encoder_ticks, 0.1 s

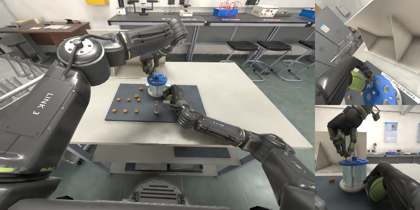R joints 49 33 -71 115 -19 -61 114, 547 -19 877, 62 54 -57, 78 -32 54, 0, tips 21 44 81, 17 48 124, 6 43 74, -10 41 66, -22 39 60. L joints 105 -3 -100 51 71 -110 112, 593 63 974, 3 8 -100, -41 -91 -9, 9, tips 15 -35 124, 24 -58 126, 6 -59 125, -10 -42 56, -22 -42 51. Torso joints 307. Base. Head 2 48. Camera 94 5 1275, 67 3 -74, 4 -100 0
2601,2427,1245,3359,1829,1351,3349,0,21,44,81,17,48,124,6,43,74,-10,41,66,-22,39,60,3247,2010,908,2632,2852,793,3320,9,15,-35,124,24,-58,126,6,-59,125,-10,-42,56,-22,-42,51,307,0,0,2048,2075,2594

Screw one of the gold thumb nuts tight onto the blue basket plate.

2599,2426,1243,3352,1832,1355,3350,0,21,45,80,17,46,123,6,43,74,-10,40,66,-22,39,61,3243,2004,906,2619,2850,798,3313,0,17,-49,120,22,-51,123,6,-52,122,-11,-42,57,-21,-42,51,307,0,0,2048,2074,2594
